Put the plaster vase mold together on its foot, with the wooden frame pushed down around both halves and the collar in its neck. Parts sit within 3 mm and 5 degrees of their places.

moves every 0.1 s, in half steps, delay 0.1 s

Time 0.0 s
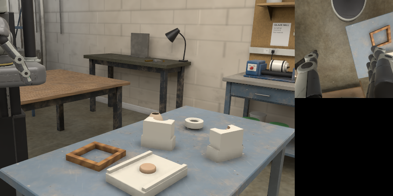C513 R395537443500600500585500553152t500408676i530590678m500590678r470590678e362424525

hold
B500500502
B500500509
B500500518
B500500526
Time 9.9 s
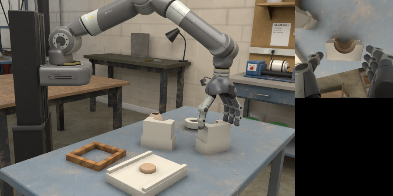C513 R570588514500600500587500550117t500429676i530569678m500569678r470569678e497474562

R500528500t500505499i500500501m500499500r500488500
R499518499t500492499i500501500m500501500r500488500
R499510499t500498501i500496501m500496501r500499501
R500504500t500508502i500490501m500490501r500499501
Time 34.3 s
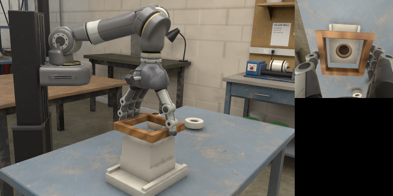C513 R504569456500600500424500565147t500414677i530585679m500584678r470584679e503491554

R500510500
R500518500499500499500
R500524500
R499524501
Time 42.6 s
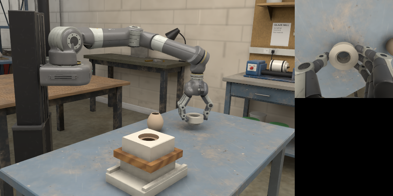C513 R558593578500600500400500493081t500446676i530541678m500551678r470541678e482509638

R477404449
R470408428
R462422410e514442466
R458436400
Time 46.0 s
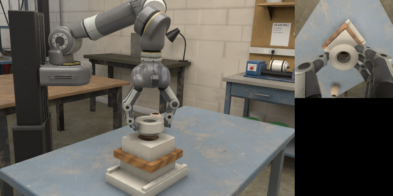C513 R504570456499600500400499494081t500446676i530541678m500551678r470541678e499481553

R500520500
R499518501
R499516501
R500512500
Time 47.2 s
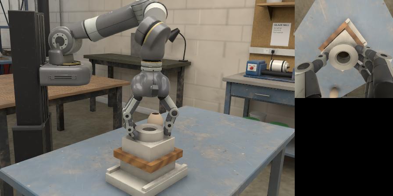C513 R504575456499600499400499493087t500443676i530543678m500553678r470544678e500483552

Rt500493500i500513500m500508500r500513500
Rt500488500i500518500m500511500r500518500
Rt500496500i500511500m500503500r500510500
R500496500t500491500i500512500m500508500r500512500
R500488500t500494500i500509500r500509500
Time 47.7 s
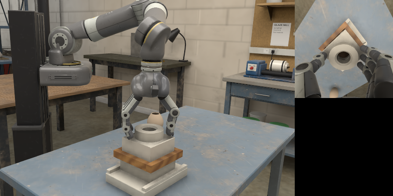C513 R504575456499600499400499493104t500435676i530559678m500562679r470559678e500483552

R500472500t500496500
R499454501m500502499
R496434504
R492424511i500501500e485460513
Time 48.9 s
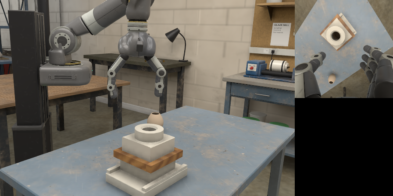C513 R493548468500600499400500494113t500431676i530567678m500567678r470567678e492464567

hold
hold
hold
hold
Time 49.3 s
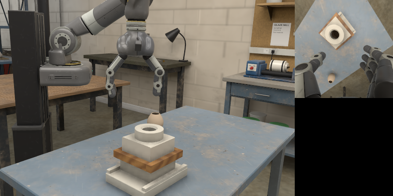C513 R492547468499600499400499493113t500431676i530567678m500567678r470567678e492463567

hold
hold
hold
hold
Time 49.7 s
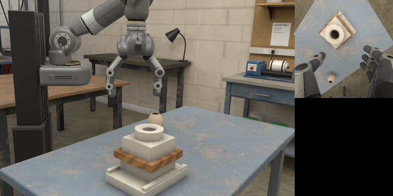C513 R493547468499600499400499493113t500431676i530567678m500567678r470567678e492463567

hold
hold
hold
hold
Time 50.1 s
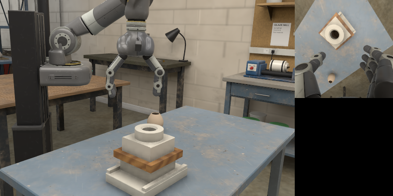C513 R493547468499600499400499493113t500431676i530567678m500567678r470567678e492463567

done
